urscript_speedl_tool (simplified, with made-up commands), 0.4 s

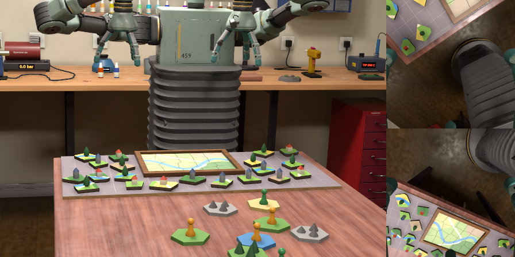R -216 266 2054, 0 100 0, 99 0 16, 142, tips 0 -82 147, 71 41 147, -71 41 147. L 155 248 2016, 0 100 0, -99 0 -16, 142, tips 0 82 147, 71 -41 147, -71 -41 147. Base. Camera 1299, 1 23 97, 100 -3 0

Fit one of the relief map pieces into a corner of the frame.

right: speedl(in_tool([0.002, -0.002, 0.000, 0.00, 0.00, 0.00]), a=5)
right: rq_move(0)
right: set_thumb([0.000, 0.000, 0.000])
right: set_index([0.000, 0.000, 0.000])
right: set_middle([0.000, 0.000, 0.000])
left: speedl(in_tool([-0.002, 0.002, -0.001, 0.00, 0.00, 0.00]), a=5)
left: rq_move(0)
left: set_thumb([0.000, 0.000, 0.000])
left: set_index([0.000, 0.000, 0.000])
left: set_middle([0.000, 0.000, 0.000])
set_base([0.220, -0.135, 0.045])
